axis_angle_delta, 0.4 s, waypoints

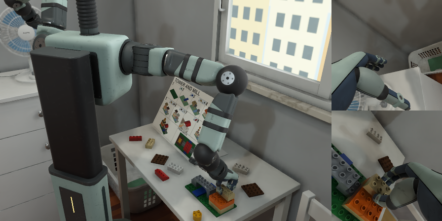R 60 -511 68, 2 0 -100, 83 -56 2, 26, tips 14 19 104, 20 58 105, 5 58 105, -8 36 47. L 275 427 466, 0 0 -100, -100 0 0, 81, tips 13 10 103, 18 -89 104, 3 -90 105, -11 -90 102. Base. Camera -792 -671 792, 82 38 -43, 41 -91 -1

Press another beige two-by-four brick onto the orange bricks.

right position: 0.0 0.0 -0.2; rotation: 0.98 0.21 0.01 0.5; gripper: 1.2; thumb: 0.2 2.0 -0.6; index: -0.1 -1.1 -0.3; middle: 0.0 -0.9 -0.3; ring: 0.0 0.0 0.0
left position: 0.0 0.0 0.0; rotation: -0.78 -0.63 0.03 0.1
base: 0.0 0.0 0.0
